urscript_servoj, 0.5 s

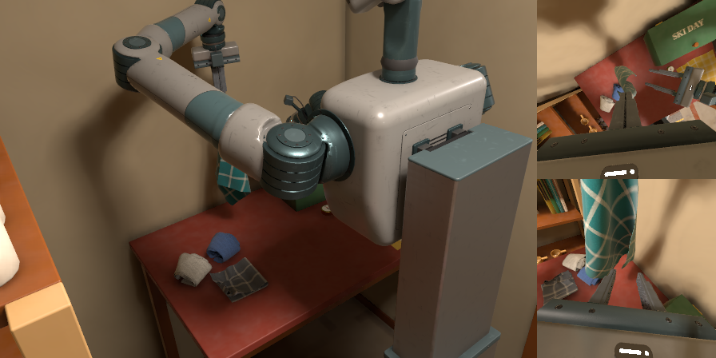R joints 64 43 -80 117 -137 47 36, 650 -57 281, 53 56 -64, 72 -69 0, 48. L joints 106 18 -92 79 -77 91 39, 680 48 484, 6 -5 -100, -38 -92 2, 1. Torso joints 875. Base. Camera -520 660 980, 73 -46 -50, -56 -82 -7
servoj([1.1229, 0.7561, -1.3915, 2.0456, -2.3945, 0.8281, 0.6268]) # right
rq_move(159) # right
servoj([1.8530, 0.3153, -1.6143, 1.3846, -1.3475, 1.5895, 0.6840]) # left
rq_move(252) # left
set_torso([0.875])
set_base([0.000, 0.000, 0.0000])

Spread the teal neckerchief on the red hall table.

servoj([1.0623, 0.6541, -1.3779, 1.9383, -2.5310, 0.8185, 0.6745]) # right
rq_move(165) # right
servoj([1.8538, 0.3154, -1.6140, 1.3847, -1.3469, 1.5900, 0.6849]) # left
rq_move(255) # left
set_base([0.000, 0.000, 0.0001])
